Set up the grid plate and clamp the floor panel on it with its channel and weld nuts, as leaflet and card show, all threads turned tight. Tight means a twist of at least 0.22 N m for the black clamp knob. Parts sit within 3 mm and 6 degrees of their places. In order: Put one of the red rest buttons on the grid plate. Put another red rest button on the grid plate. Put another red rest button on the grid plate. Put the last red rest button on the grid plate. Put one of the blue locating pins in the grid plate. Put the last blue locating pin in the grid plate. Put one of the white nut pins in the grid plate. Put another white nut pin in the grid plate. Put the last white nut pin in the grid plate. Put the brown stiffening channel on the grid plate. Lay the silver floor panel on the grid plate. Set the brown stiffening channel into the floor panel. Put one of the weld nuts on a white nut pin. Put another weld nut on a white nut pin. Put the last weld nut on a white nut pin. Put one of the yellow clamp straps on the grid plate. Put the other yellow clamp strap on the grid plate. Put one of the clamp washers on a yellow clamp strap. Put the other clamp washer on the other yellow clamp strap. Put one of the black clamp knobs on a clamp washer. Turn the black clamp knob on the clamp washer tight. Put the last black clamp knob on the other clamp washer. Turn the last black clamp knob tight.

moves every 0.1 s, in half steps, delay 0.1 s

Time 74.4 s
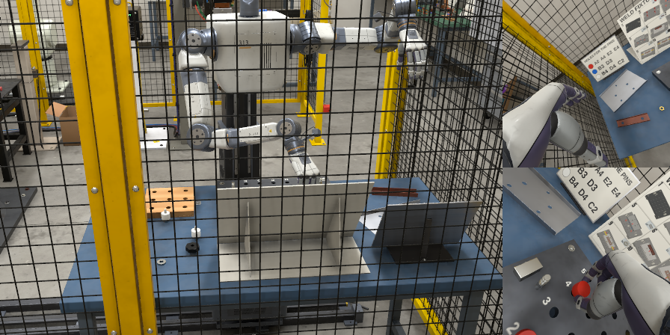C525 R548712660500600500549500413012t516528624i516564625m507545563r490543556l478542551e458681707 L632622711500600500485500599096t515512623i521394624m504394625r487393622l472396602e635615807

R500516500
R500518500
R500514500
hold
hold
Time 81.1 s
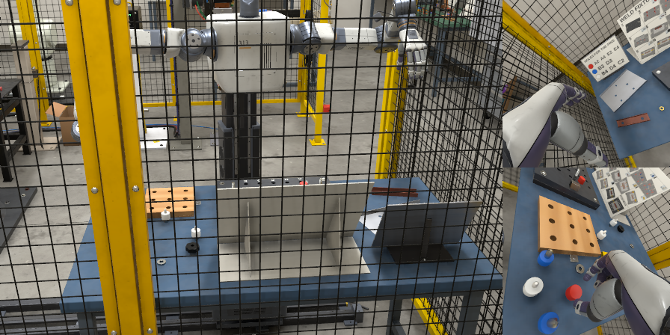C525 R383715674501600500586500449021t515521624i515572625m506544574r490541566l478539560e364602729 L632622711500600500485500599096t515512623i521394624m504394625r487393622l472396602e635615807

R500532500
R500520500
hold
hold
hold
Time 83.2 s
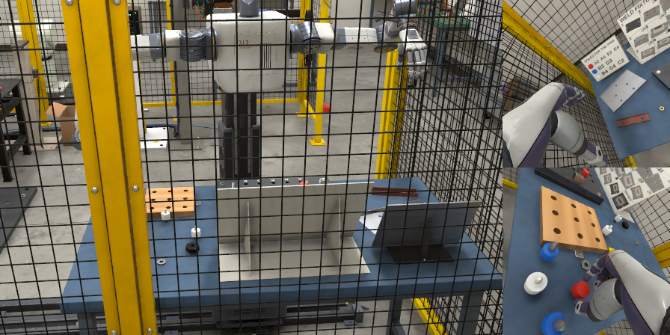C525 R383721674500600500586500449021t515521624i515572625m506544574r490541566l478539560e362611735 L632622711500600500485500599096t515512623i521394624m504394625r487393622l472396602e635614807

Re497518524
Re499518520
Re499520520
hold
hold
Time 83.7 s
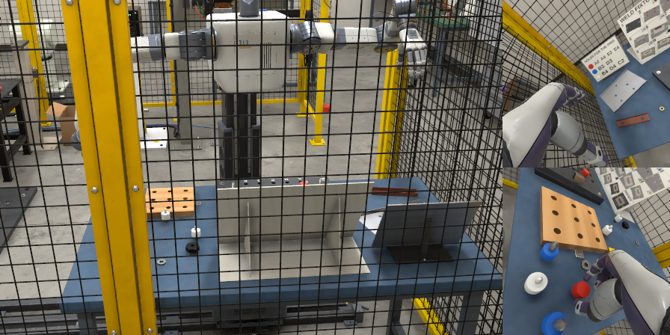C525 R383721674501600500586500449021t515521624i515572625m506544574r490541566l478539560e362614739 L632622711500600500485500599096t515512623i521394624m504394625r487393622l472396602e635614807

hold
hold
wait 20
Rt500505500i500495500
hold
hold
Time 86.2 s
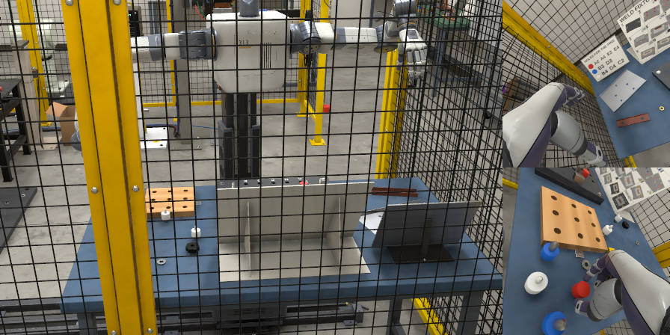C525 R383721674500600500586500449017t515525624i515569625m506544574r490541566l478539560e362615740 L632622711500600500485500599096t515512623i521394624m504394625r487393622l472396602e635614807

Rt500504500i500495500
Rt500504500i500495500
Rt500499500i500495500
Rt500507498i500493498m500500499r500500499l501500499
Rt501516495i502485495m500500497r500500497l501500497
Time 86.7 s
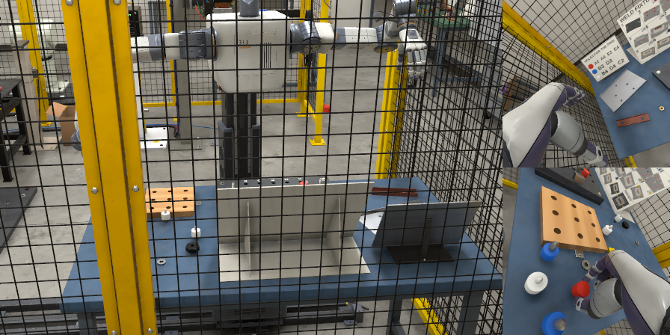C525 R383721674501600500586500449014t515525625i515565626m506544574r490541566l478539560e362615740 L632622711500600500485500599096t515512623i521394624m504394625r487393622l472396602e635614807

Rt502525492i503480492
Rt502523493m500500497r500500497
R500490500t502523493i503479493m500500497r500500497l501501497
R500474500m500500497
R502454502m500500497r500500497e495476522
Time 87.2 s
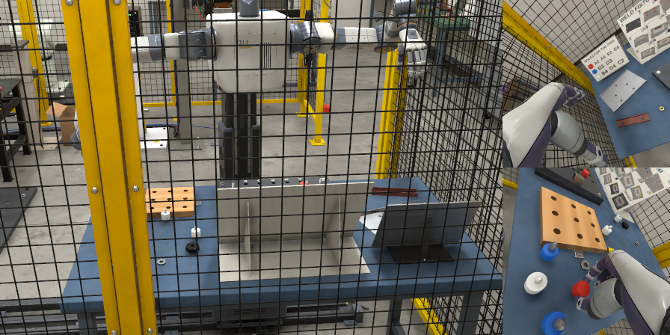C525 R383719674501600500586500449011t515528624i515564625m506544569r490540562l479540555e362614741 L632622711500600500485500599096t515512623i521394624m504394625r487393622l472396602e635614807

R506436502i504479492m500500497r500500497l500500498e495468528
R518434501
R536444502m500500497r500501497l500500498
R552460503
R566470505m500500497r500501498l500501499
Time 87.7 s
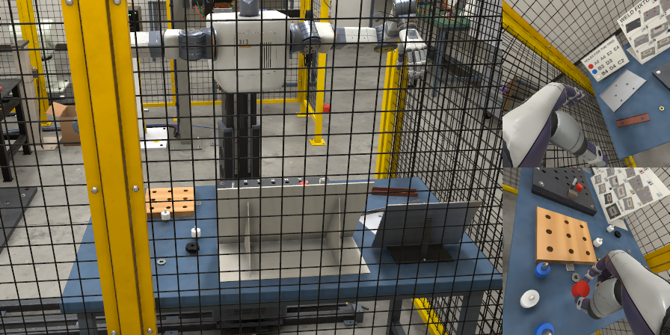C525 R389705675500600500586500449011t515528624i516564625m506544565r490541558l479540552e361607748 L632622711500600500485500599096t515512623i521394624m504394625r487393622l472396602e635614807

R580476506
R594476507e502486492
R603474509m500501499r500501499l500501499e501488488
R607472509e501488482
R590476507
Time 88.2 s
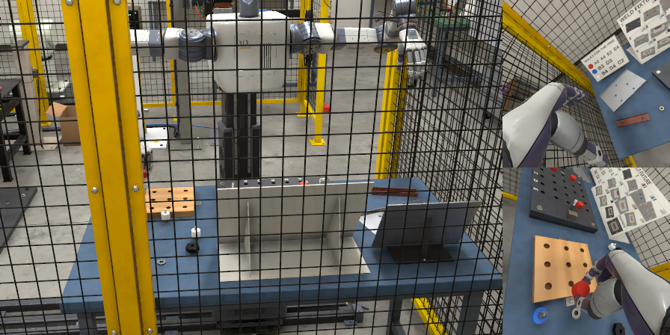C525 R410699676500600500586500449012t515528624i516564625m506545563r490542557l478541551e361604747 L632622711500600500485500599096t515512623i521394624m504394625r487393622l472396602e635615807

R568482507
R538490504
R516496501
hold
hold
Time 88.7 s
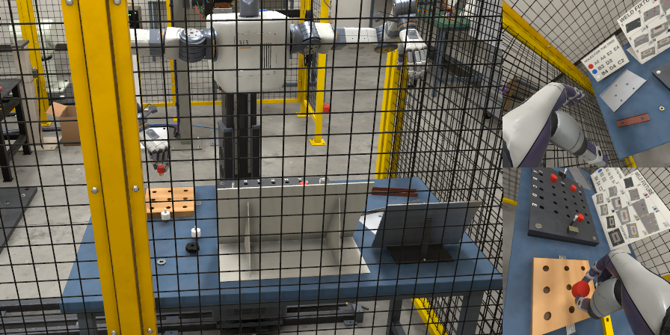C525 R423696677500600500586500449012t515528624i516564625m506545563r490542556l478541551e362602743 L632622711500600500485500599096t515512623i521394624m504394625r487393622l472396602e635614807

hold
R518498501500494500500t504523492r499501499
R542498502500488500500
R576500504500480500500
R600500505500474500500
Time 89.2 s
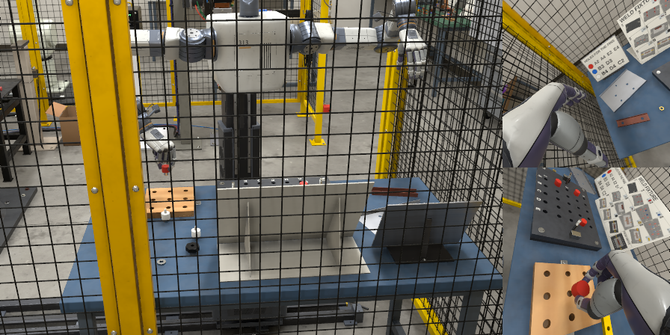C525 R431696678500600500590500456011t516528624i516564625m506545563r490543556l478541551e362604737 L632622711500600500485500599096t515512623i521394624m504394625r487393622l472396602e635614807

R614500506500470500500
R616498506500468500500
R616498506500468500500
R618498506500468500500
R618500506500468500500e553542395
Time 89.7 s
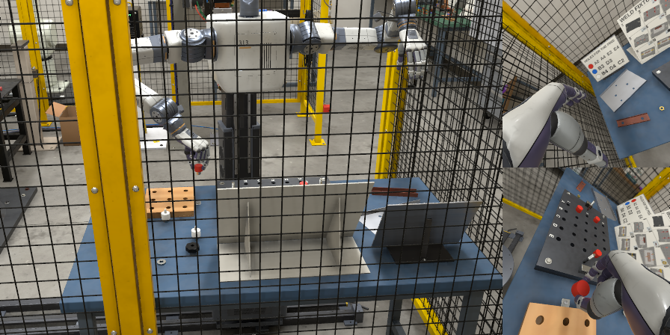C525 R458696679500600500598500480011t516528624i516564625m506545563r490543556l478541551e367612719 L632622711500600500485500599096t515512623i521394624m504394625r487393622l472396602e635614807

R616500506500468500500e567540395
R610500504500470500500e569532402
R598502505500472498500e574530416
R586508506500476498500
R574520506500480500500
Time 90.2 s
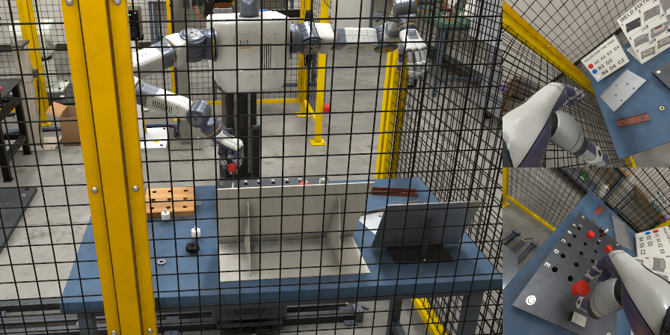C525 R486696681500600501600500507011t516528624i516564625m506545563r490543556l478541551e384622693 L632622711500600500485500599096t515512623i521394624m504394625r487393622l472396602e635614807

R554542503500486500500
R534560502500490498500
R514562501t502522493
R504550502
R500528500498500500500
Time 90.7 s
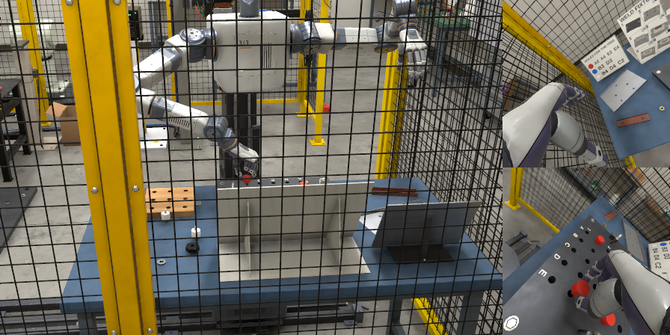C525 R496710681500600501599500516011t516528624i516564625m506545563r490543556l478541551e397632684 L632622711500600500485500599096t515512623i521394624m504394625r487393622l472396602e635614807

hold
hold
hold
hold
hold
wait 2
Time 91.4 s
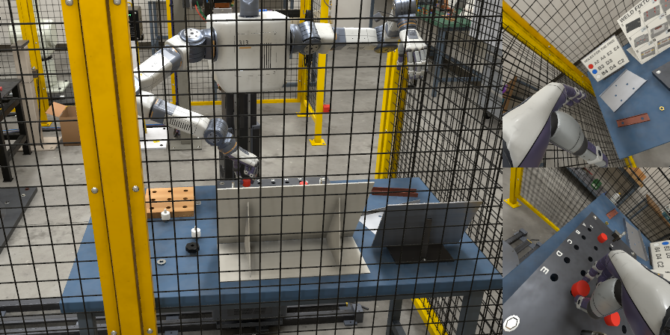C525 R496711681500600500599500517012t516528624i516564625m506545563r490543556l478541551e397633684 L632622711500600500485500599096t515512623i521394624m504394625r487393622l472396602e635615807

R500502498
R500506496498500498500
R502510498
R500514500e504502498
R500518500e506502496
R500520500
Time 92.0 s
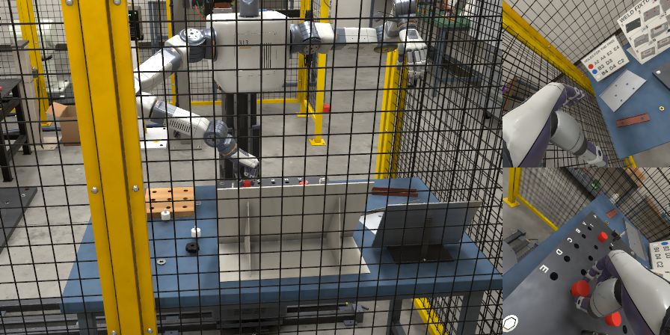C525 R496714681501600499599499517011t516528624i516564625m506545563r490543556l478541551e398633684 L632622711500600500485500599096t515512623i521394624m504394625r487393622l472396602e635615807

R500514500
hold
hold
hold
R500500500t501511497i501489497
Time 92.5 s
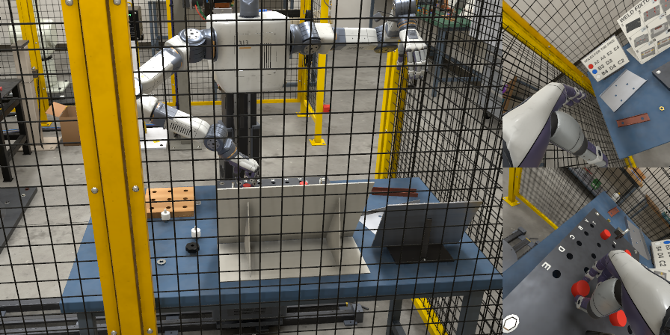C525 R496716681501600499599499517011t516528624i516564625m506545563r490543556l478541551e399634684 L632622711500600500485500599096t515512623i521394624m504394625r487393622l472396602e635615807

Rt500501500i500499500
Rt500498500i500502500
Rt500496500i500504500
Rt500495500i500506500m500499503r500499502l500499501
Rt500495500i500506500m500499507r501497503l501498505
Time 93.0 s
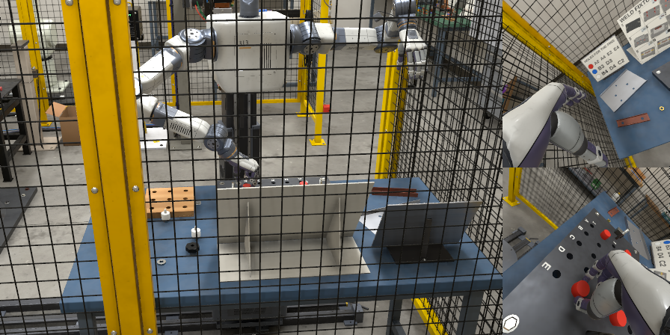C525 R496716681501600499599499517017t516525624i516568626m506545563r490543556l478541551e399634684 L632622711500600500485500599096t515512623i521394624m504394625r487393622l472396602e635615807

Rt499497500i499503500m500498507r500498506l500499504
Rt499499500m500499507r500499504l500499503
R500492500m500500505l500499504
R500476500m500500502r500500502l501499504
R500450500m500501502r500500502l501500504
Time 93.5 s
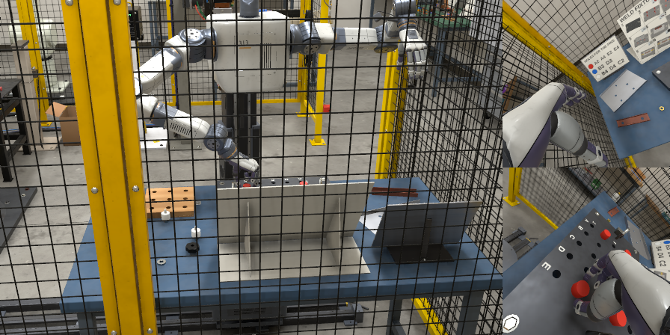C525 R496715681501600499599499517021t515521624i515572626m506543573r490540561l478539557e398634684 L632622711500600500485500599096t515512623i521394624m504394625r487393622l472396602e635615807

R500424500r500500502l501500502
R500406500r500500502e482454499
R500394500r500500502
R500396500r500500502
R500398500
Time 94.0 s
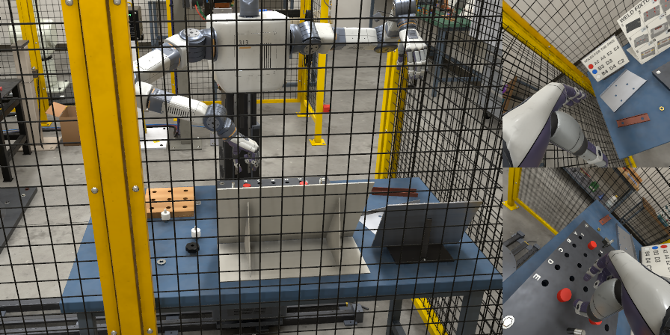C525 R496696681501600499599499517022t515521624i515572626m506544574r490540564l479539559e394625684 L632622711500600500485500599096t515512623i521394624m504394625r487393622l472396602e635614807

R500414500
R500436500
R500464500
R500484500
hold
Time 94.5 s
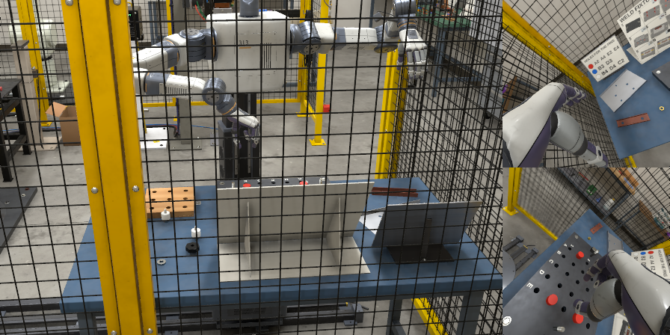C525 R496676681501600499599499517022t515521624i515572626m506544574r490540566l479539559e392618685 L632622711500600500485500599096t515512623i521394624m504394625r487393622l472396602e635615807

hold
hold
hold
R500502500
hold
R500502500
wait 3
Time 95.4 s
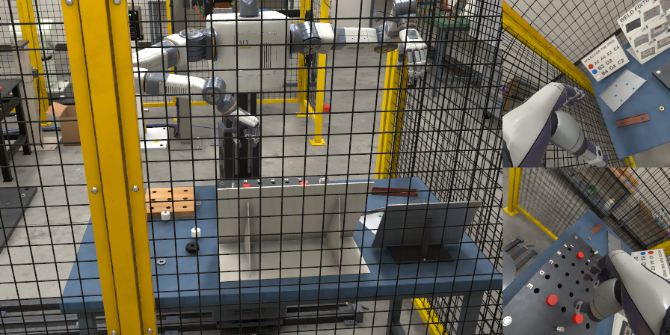C525 R496676681501600499599499517022t515521624i515572626m506544574r490540566l479539559e392618685 L632622711500600500485500599096t515512623i521394624m504394625r487393622l472396602e635615807

hold
R504500504502498498500
R508498508504496496500
R513496513506494494500
R517494519507492490500
R521492523509490486500
R527490527511488481500
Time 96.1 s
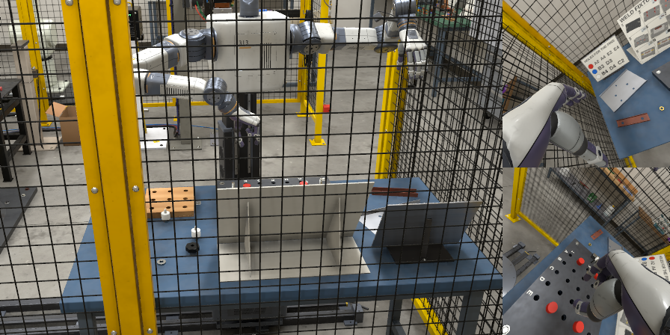C525 R499675684507600504597493521022t515521624i515572626m506544574r490540566l479539559e393620684 L632622711500600500485500599096t515512623i521394624m504394625r487393622l472396602e635615807

R532486530511486479500
R536482534513484475500e506536502
R540474534514486469500
R542470532516488465500
R544464530516490461500
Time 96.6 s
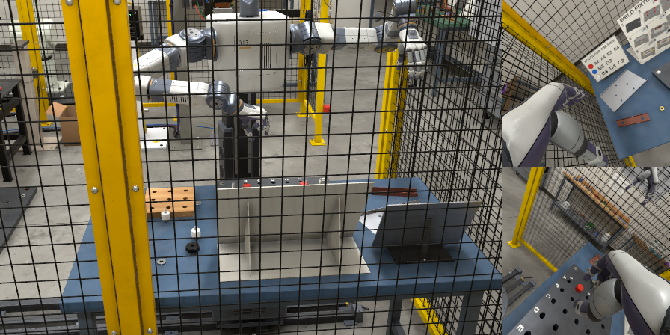C525 R509670693527595517590469531022t515521624i515572626m506544574r490540566l479539559e395628684 L632622711500600500485500599096t515512623i521394624m504394625r487393622l472396602e635614807

R545458526516492457500
R545452518516498455500
R544446508516504453500e509554518
R542444494516510451500e509558522
R537442480515516449500e509562526
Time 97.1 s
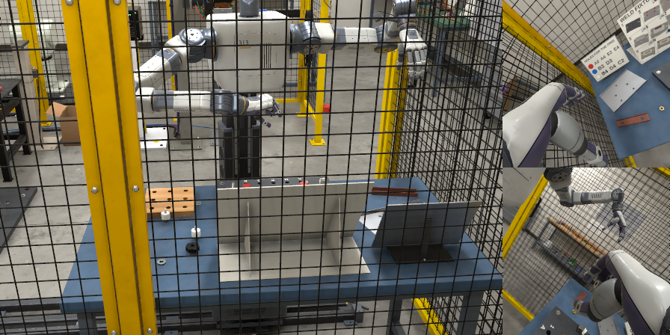C525 R521659698556578529573437528022t515521624i515572626m506544574r490540566l479539559e397638687 L632622711500600500485500599096t515512623i521394624m504394625r487393622l472396602e635614807

R530444464517524449500e508564534
R523444445518534451500e506568542
R512452425518544457500e506568548
R497462406520554463500e503570558
R478476391521560471500e503568566
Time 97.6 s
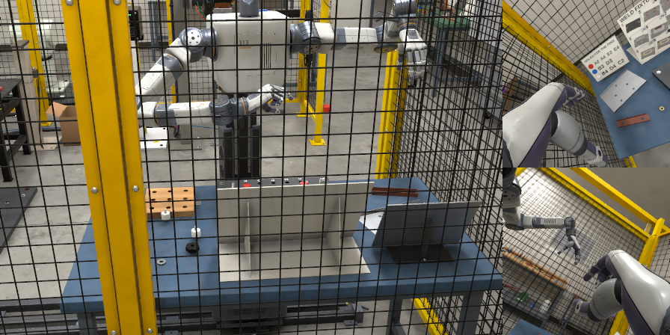C525 R529642684590540516540408499022t515521624i515572626m506544574r490540566l479539559e399657698 L632622711500600500485500599096t515512623i521394624m504394625r487393622l472396602e635615807

R458492382523564479500e502566574
R438510381525564489500e502562580
R418528382530564496500e500558586
R402544393532562504500
R387560408533558510500
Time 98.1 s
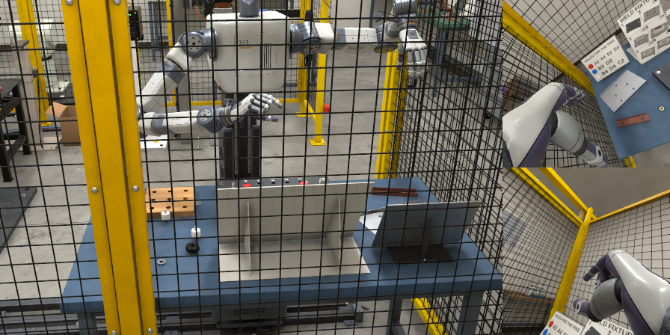C525 R514643653591530472519409462022t515521624i515572626m506544574r490540566l479539559e398671718 L632622711500600500485500599096t515512623i521394624m504394625r487393622l472396602e635615807

R374572424535554514500e497534596
R363580443537548518500e499530598
R358586467537542520500e499522598
R357588487537536522500e497514596
R356588505537532524500e497506596
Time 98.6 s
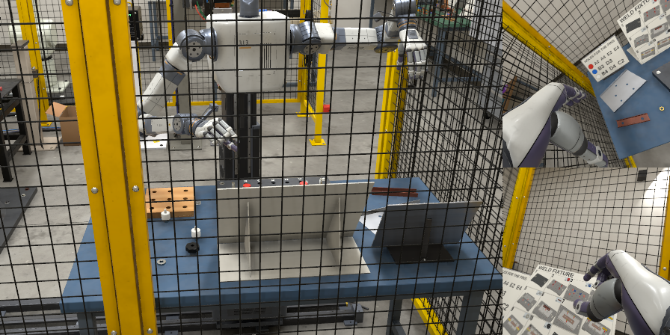C525 R480664637568555451508428431022t515521624i515572626m506544574r490540566l479539559e396676742 L632622711500600500485500599096t515512623i521394624m504394625r487393622l472396602e635615807

R359584525537528524500e497500592
R362580541537522524500e497494592
R367572555535518522500e496488586
R375560564533514522500e496482582
R384552574533510522500e496478578
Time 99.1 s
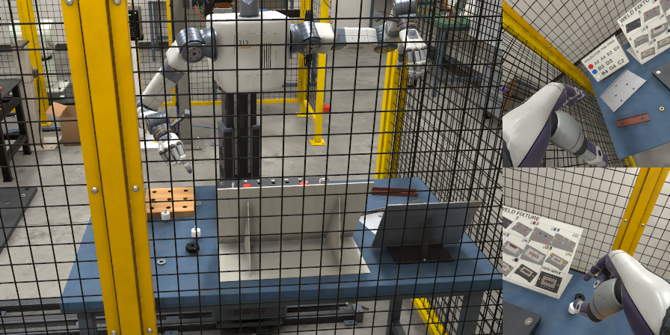C525 R444685646545581462504455411022t515521624i515572626m506544574r490540566l479539559e394674765 L632622711500600500485500599096t515512623i521394624m504394625r487393622l472396602e635615807

R394540577531508518500e496474570
R402532579529506517500e495472566
R412522581527502517500e495470560
R422516578525500515500e495468554
R432508574523500513500e496470548
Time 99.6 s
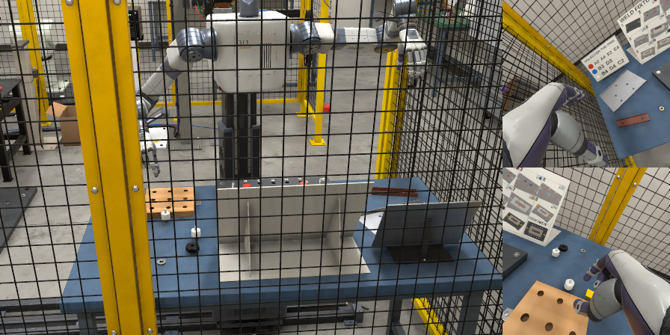C525 R417694667530594482505480402022t515521624i515572626m506544574r490540566l479539559e393666782 L632622711500600500485500599096t515512623i521394624m504394625r487393622l472396602e635615807

R441502567519500511500e496470542
R449500561517498511500e496472536
R459498552514496509500e497476528
R466496544512498507500e497478522
R474496533510498505500e497482518
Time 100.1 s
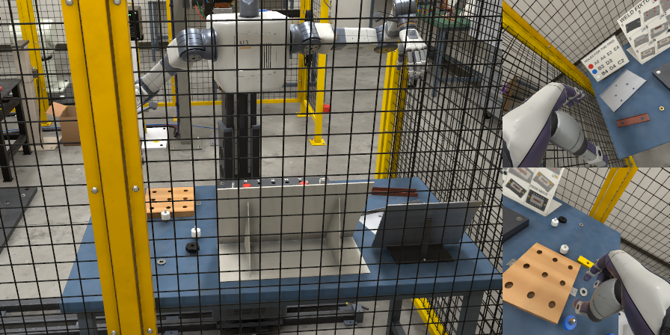C525 R404695684522598497507495400022t515521624i515572626m506544574r490540566l479539559e393660791 L632622711500600500485500599096t515512623i521394624m504394625r487393622l472396602e635615807

R481496525508498504500e497486512
R489498517
R494500508
hold
hold
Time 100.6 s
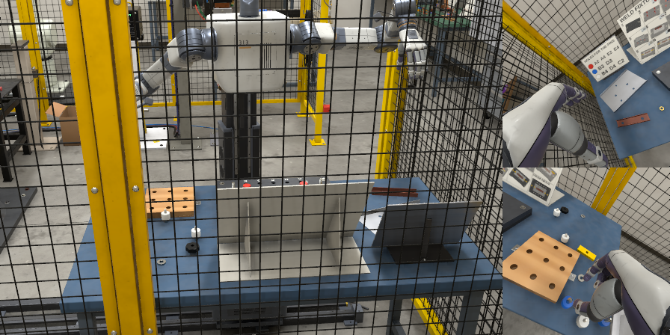C525 R400694689519598501508500400022t515521624i515572626m506544574r490540566l479539559e393657793 L632622711500600500485500599096t515512623i521394624m504394625r487393622l472396602e635614807

hold
R500512500
R500528500
R500550500500500502500
R502564498
R502558498
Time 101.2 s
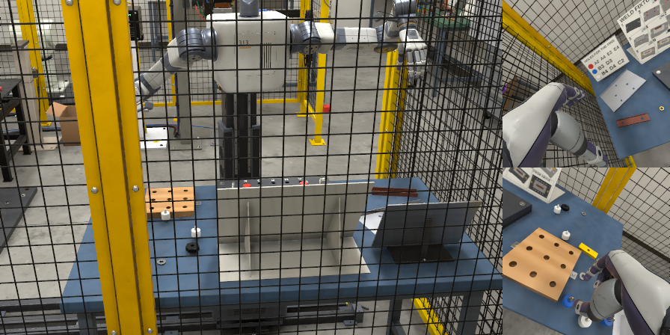C525 R400701689519598502508500400022t515521624i515572626m506544574r490540566l479539559e395660793 L632622711500600500485500599096t515512623i521394624m504394625r487393622l472396602e635614807

R500542500
R500522500
R500508500
hold
hold
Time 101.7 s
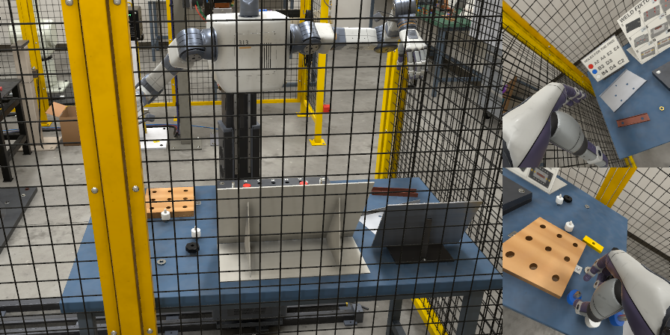C525 R400709689519598501508500400022t515521624i515572626m506544574r490540566l479539559e397662793 L632622711500600500485500599096t515512623i521394624m504394625r487393622l472396602e635614807

R498512500
R498526500
R498542500
R500550500
R500544500
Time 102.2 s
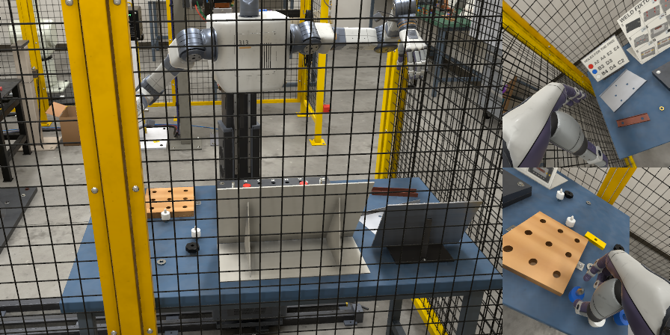C525 R400717689519598502508500400022t515521624i515572626m506544574r490540566l479539559e398664792 L632622711500600500485500599096t515512623i521394624m504394625r487393622l472396602e635614807

R500528500
R500514502
hold
R500500500
hold
hold
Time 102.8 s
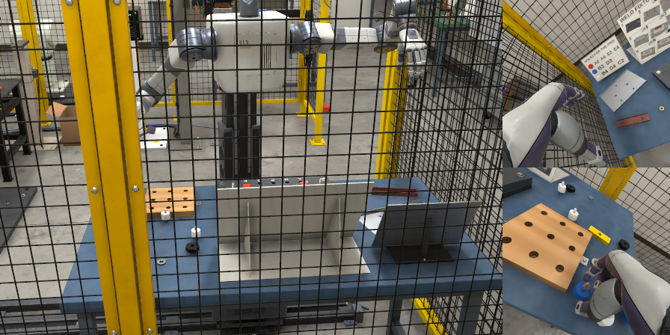C525 R400720689519598501508500400022t515521624i515572626m506544574r490540566l479539559e399665792 L632622711500600500485500599096t515512623i521394624m504394625r487393622l472396602e635614807

hold
Rt500505500i500494500
hold
Rt500505500i500494500
Rt500504500i500494500
Rt500499500i500494500
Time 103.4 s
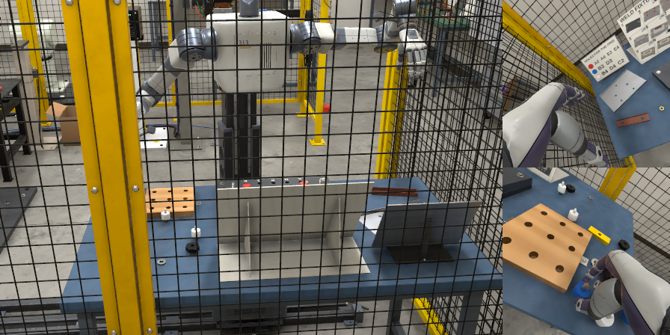C525 R400720689519598501508500400014t515526624i515566626m506544574r490540566l479539559e399665792 L632622711500600500485500599096t515512623i521394624m504394625r487393622l472396602e635614807

Rt500503499i500495499
Rt501513497i502488496m500500498r500500498l500501498
Rt502522494i503482493m500500497r500500497l501500497
R500490500t503525493i504479492
R500472500t503525492i504479492m500500497r500500497l501500497
